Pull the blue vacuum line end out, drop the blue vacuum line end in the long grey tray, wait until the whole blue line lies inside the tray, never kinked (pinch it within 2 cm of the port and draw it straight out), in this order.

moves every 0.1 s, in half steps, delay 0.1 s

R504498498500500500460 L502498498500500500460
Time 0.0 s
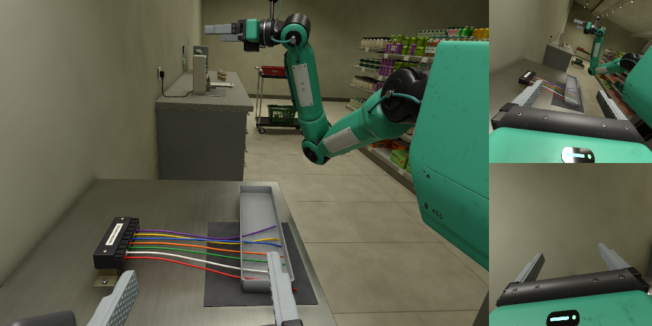C522 R480498472404507528529512595110e568576482 L494548300499507600598480502110e569597229

R507500491502498498460 L502500506498498498460
R512502479503492494460 L505502516494494497460
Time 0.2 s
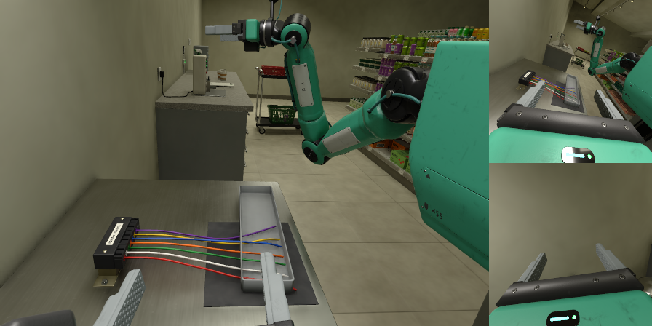C522 R480498472404507528529511595089e568576482 L494547300499507600598479502089e569597229

R519510464505486490460 L506502530489488493460
R524520456507482485460 L507504542485482489460
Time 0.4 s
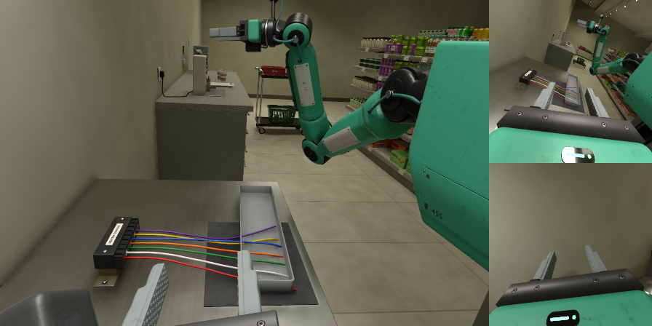C522 R482499469404509525526509596050e569576482 L494548303496510599597478506051e569597229

R528532450508478481461 L508508553483478485470
R532544445510474479500 L509512559481476484500
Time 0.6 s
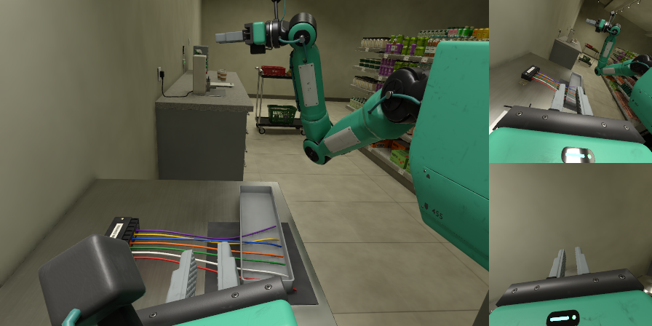C522 R483501466403513520521506598020e569576482 L494548306492514599596475512022e569596228

R532556445510472477500 L509514563478476482500
R532562449512472475500 L511514563476474482500e470484504
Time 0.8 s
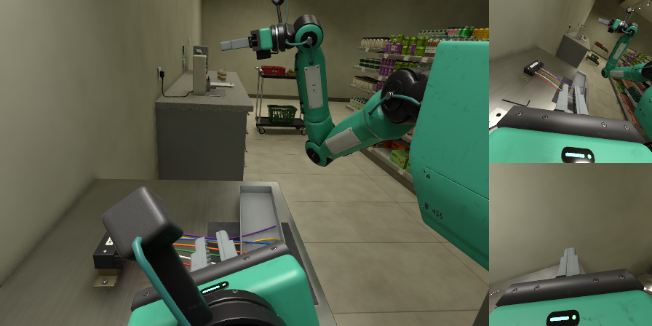C522 R486505460403519512513501599000e571578482 L495550313485522596593470522010e568595227

R530564451512472475500 L511514565476474482500
R528568453510472475500 L511514565476474482500
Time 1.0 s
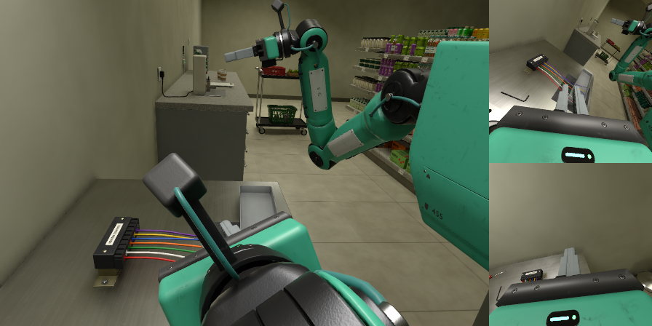C522 R489512455404528504503496600000e574580481 L496552320478531592588466533010e566594227

R529570457510470475500 L511518563476474482500
R529572461512470475500 L513520561476474482500
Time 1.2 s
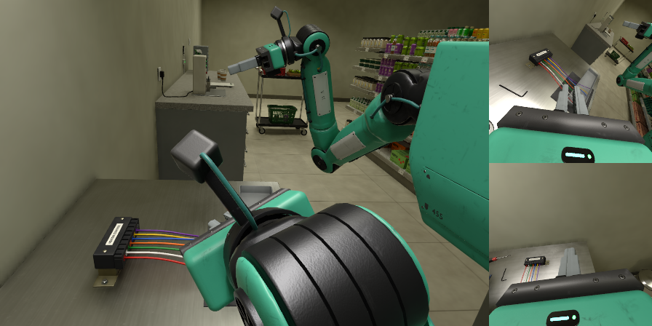C522 R492519450407536495492493599000e576582480 L497553327472541587582464543010e561592229

R527572464512472475500 L513520561476474482500
R527572464510472477500 L513520561476474482500
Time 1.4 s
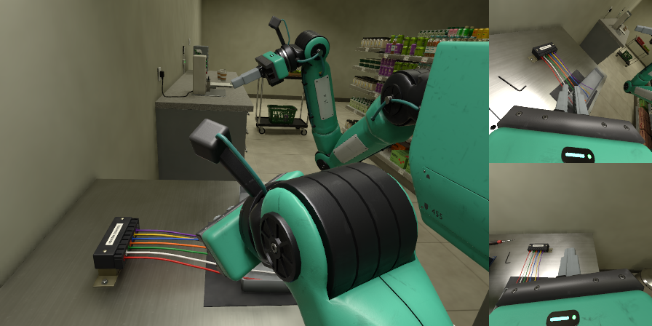C522 R495527446412545487481490598000e579585478 L497556334467550580575463554010e555590232

R527574464510472475500 L513520559476474482500
R525574466512470475500 L515522559476474480500
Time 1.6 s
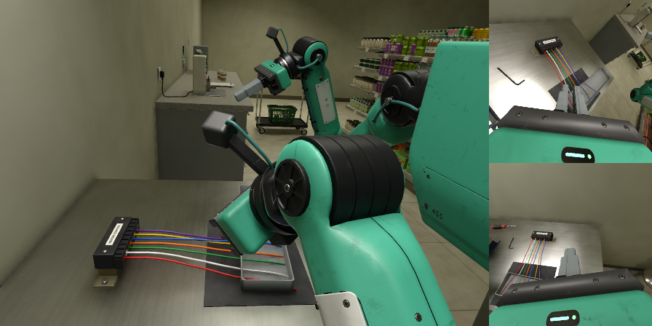C522 R498537442419555479468488594000e583587477 L499559342463561570565463566010e549588238

R525574468512470475500e536500501 L517524559476474480500
R526574470510472475500 L517526559476474482500
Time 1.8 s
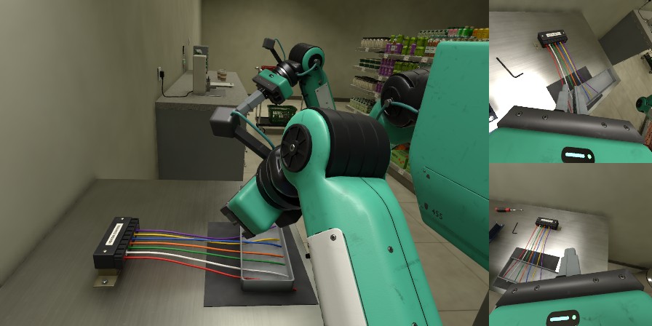C522 R500543439425561475459487590000e586588476 L500560347462567563558464573010e542585246

R526576472512472475500 L517524559476474482500e451466582
R524574472512472477500 L517526557476474482500e446446569
